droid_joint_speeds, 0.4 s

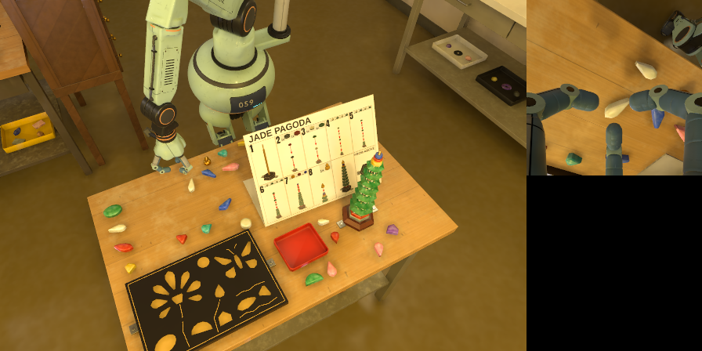R joints 52 36 118 19 21 -158, 235 -346 69, 1 -1 -100, 2 100 -1, 35, tips 0 -26 133, 22 13 132, -22 12 132. Torso joints 270. Base. Camera 1052 -429 1029, -55 26 -79, 45 89 -2

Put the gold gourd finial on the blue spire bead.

[0.00, 0.00, -0.01, 0.00, 0.00, 0.00, 0.75, 0.000, 0.000, 0.000, 0.000, 0.000, 0.000, 0.000, 0.000, 0.000, 0.000, -0.044, 0.140, -0.005]
